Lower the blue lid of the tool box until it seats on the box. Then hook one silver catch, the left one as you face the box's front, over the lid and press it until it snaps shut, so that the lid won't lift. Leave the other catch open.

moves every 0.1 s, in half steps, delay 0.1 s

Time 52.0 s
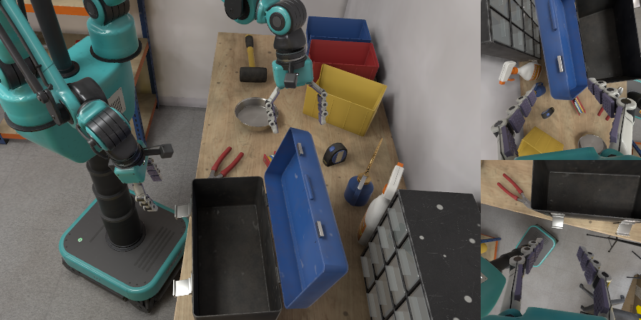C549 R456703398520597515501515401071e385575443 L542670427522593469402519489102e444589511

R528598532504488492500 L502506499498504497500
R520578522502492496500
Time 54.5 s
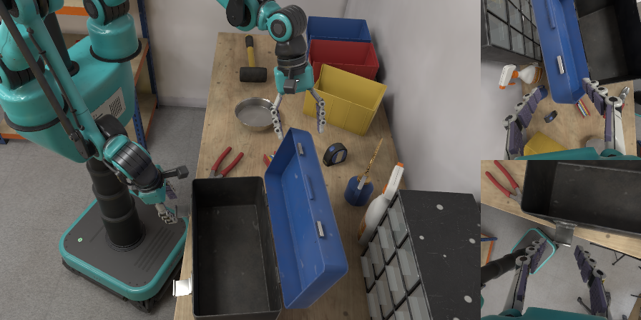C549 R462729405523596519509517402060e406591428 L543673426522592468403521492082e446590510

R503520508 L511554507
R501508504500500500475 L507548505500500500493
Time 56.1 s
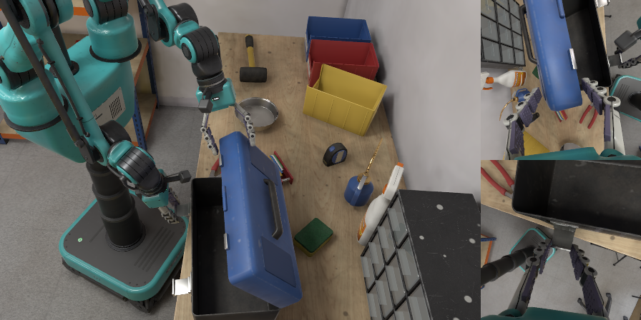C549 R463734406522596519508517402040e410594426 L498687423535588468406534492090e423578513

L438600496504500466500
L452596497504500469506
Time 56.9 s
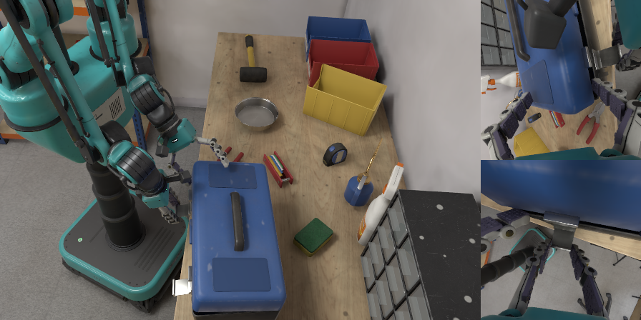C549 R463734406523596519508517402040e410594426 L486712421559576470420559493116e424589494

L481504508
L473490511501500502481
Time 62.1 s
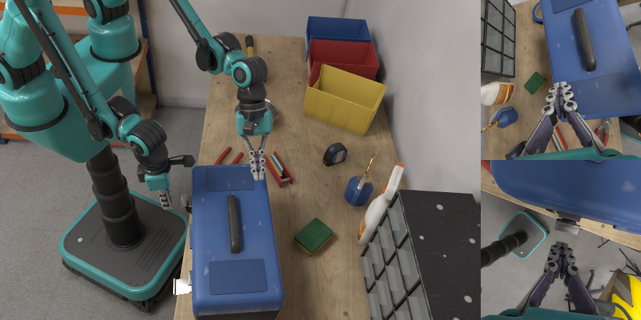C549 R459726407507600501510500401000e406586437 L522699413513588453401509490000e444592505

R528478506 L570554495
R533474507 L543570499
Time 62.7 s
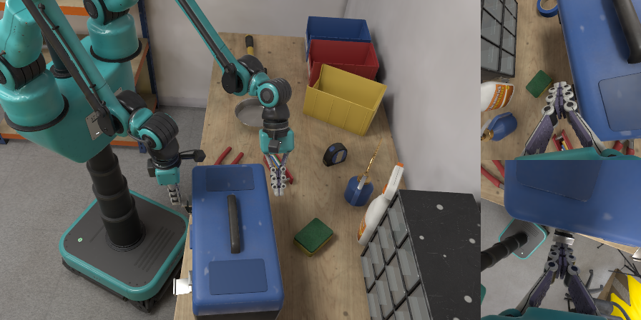C549 R466721408507600501510500401000e406585440 L533715412511586451401507490000e457606500

R507494502 L480528501500500500500
R507496502 L483512501
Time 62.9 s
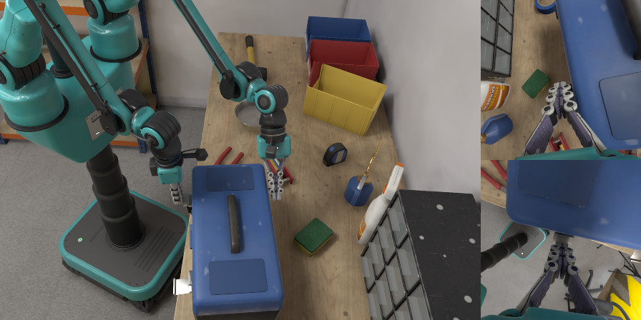C549 R467721408507600501510500401000e406585440 L532719412511586451401507490000e457608499

R508498504 L486502501
R511498504 L486498501
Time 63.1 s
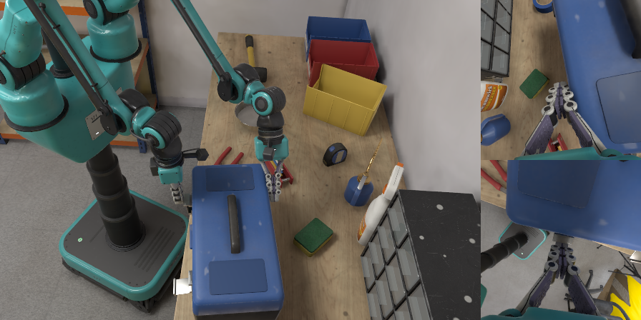C549 R467721408507600501510500401000e406585440 L531720412511586451401507489000e457609498

R515498506 L482498499
R518498506 L479498499
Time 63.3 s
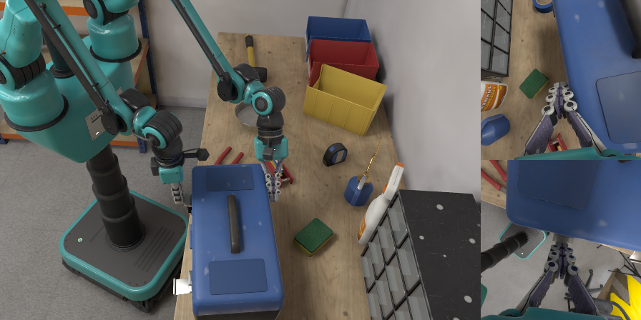C549 R468720408506600501510500401000e406585440 L531720412511586451401507489000e457609498

R519500505 L475498497
R522500505 L472498497
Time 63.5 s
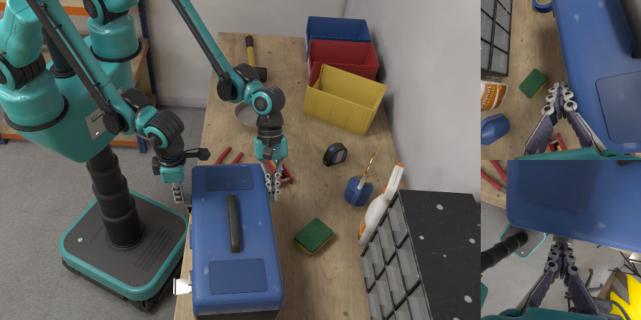C549 R468720408505600500510500401000e406585440 L531720412511586451401507489000e457608498

R525500506 L471498495
R528500506 L468498495
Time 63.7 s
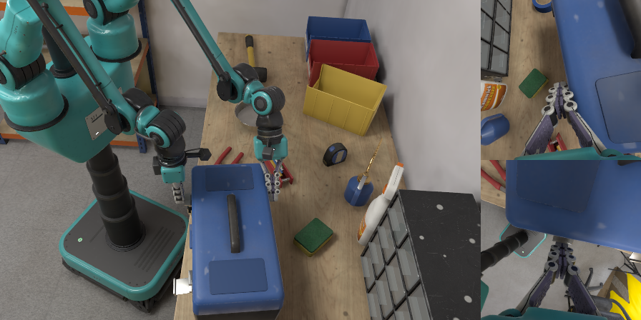C549 R468720408504600500510500401000e406585440 L530720412511586451401507489000e457608498

hold
hold
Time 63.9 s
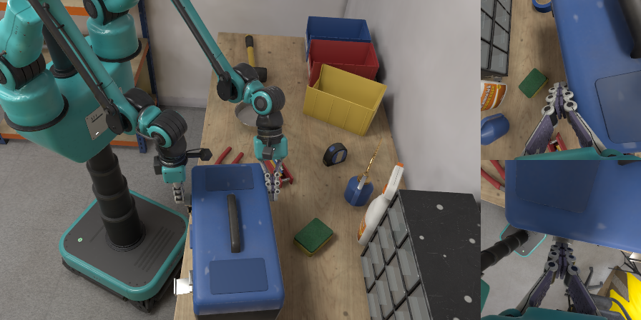C549 R468720408503600500510500400000e407586440 L530720412511586451401507489000e457608498

hold
R518500503 L477498493
R508500504 L488498494
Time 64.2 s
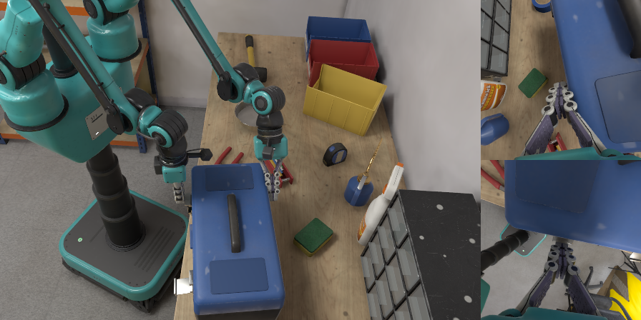C549 R468720408502600500510500400000e407586440 L530720412511586451401506490000e457608498

R497500502 L499496496
R483500501501498492509 L508492497
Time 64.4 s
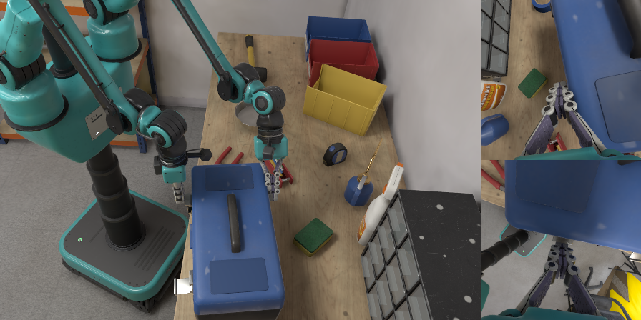C549 R468720408504600500510500401000e406585440 L530720412510586451401506490000e458609498

R469496499 L516482498
R451488496500500497525 L518468501
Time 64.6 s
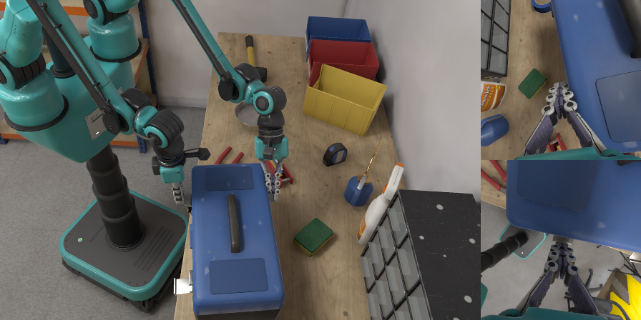C549 R467721408507600501511500401000e405585440 L531720412510586451401506490000e458609498

R438474493 L515444506
R430458489500500500540 L506420508499500498517
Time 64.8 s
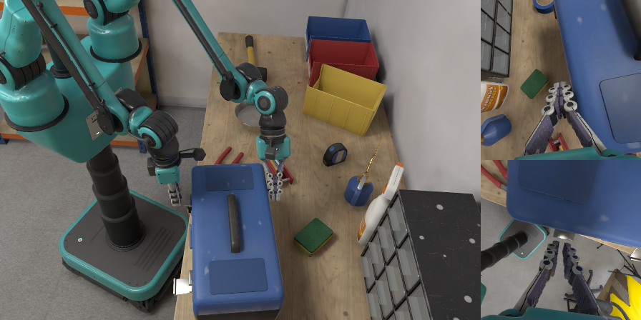C549 R465720407507600501511500401019e404584440 L532718411511586451401507490000e458609498

R428440480500500500540 L494400512
R434422471500500500540 L482386517500500500540
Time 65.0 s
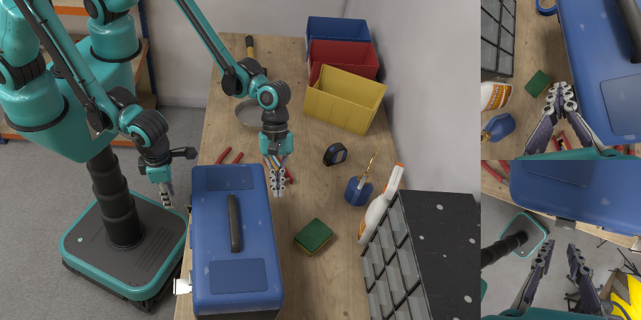C549 R460718406508600501511500401037e400582441 L533713412511586451401507490000e456606500

R443414466498500501540 L470382526500500500540
R453414466498500501539 L459382532500500500540
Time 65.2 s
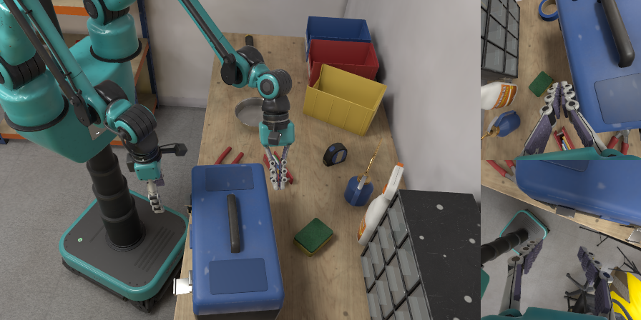C549 R454712404508600501511500401077e393578443 L533705413511586451401507490012e454601502

R464426470 L456392538500500500540
R474440477 L456402538500500500540
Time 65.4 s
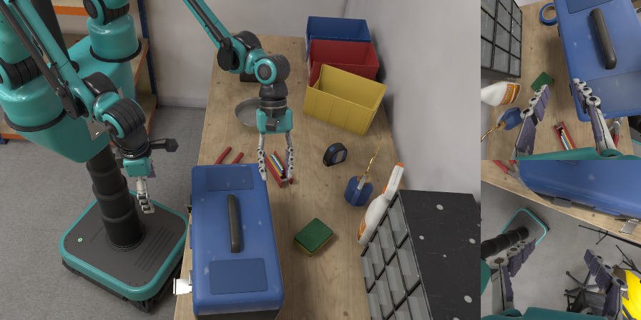C549 R449704401507600501511500401116e384574447 L529693416511587451401507490055e447592508

R486462486 L464422531498500501540
L472440525498500501530
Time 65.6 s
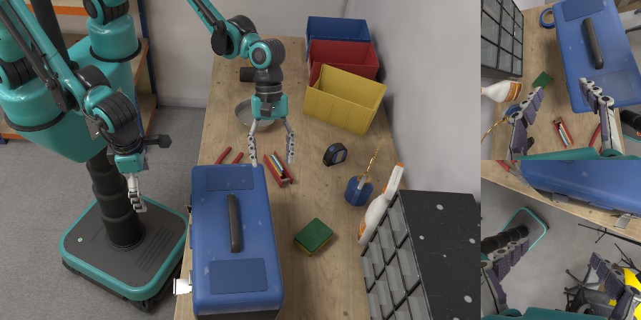C549 R447700399507600501511500401116e383573448 L526687418511587451401507490086e445590509

L482462517
R498496501
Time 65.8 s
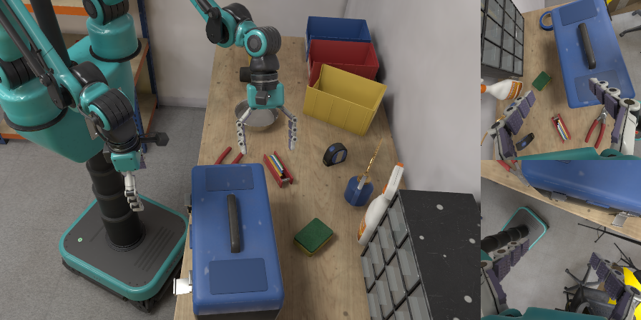C549 R447698398507600501511500401116e381573449 L524682420511587451401507490113e441586512

hold
hold
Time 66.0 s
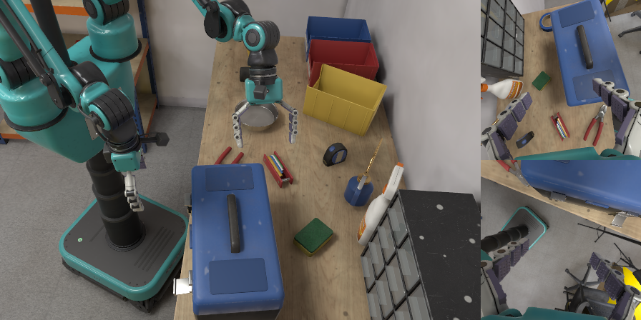C549 R447698398507600501511500401116e381573449 L523680421511586451401506490116e440585513

hold
hold
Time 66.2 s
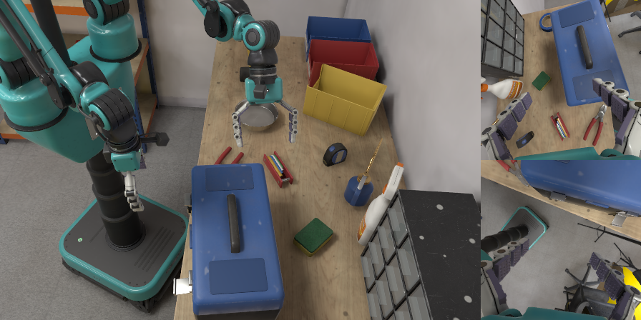C549 R447698398507600501511500401116e381573449 L523680421511586451401506490116e440585514

hold
hold
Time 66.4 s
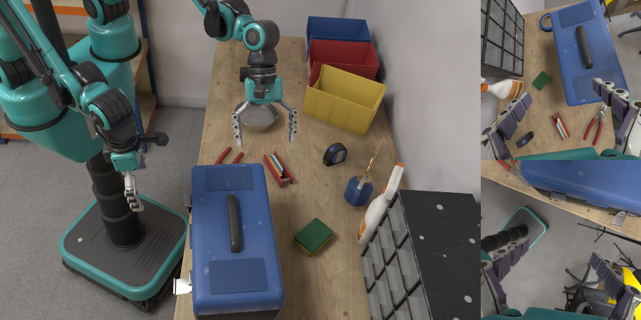C549 R447698398507600501511500401116e381573449 L523680421511586451401506490116e440585514

hold
hold
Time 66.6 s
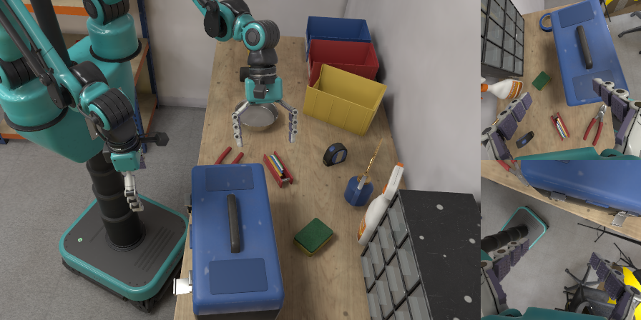C549 R447698398507600500511500401116e381573449 L523680421510586451401506490116e440585514

hold
hold
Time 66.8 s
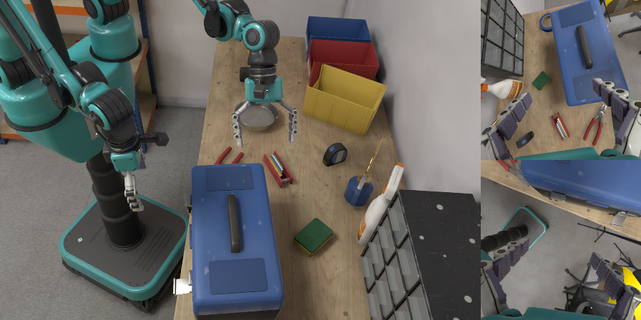C549 R447698398507600500511500401116e381573449 L523680421510586451401506490116e440585514

done
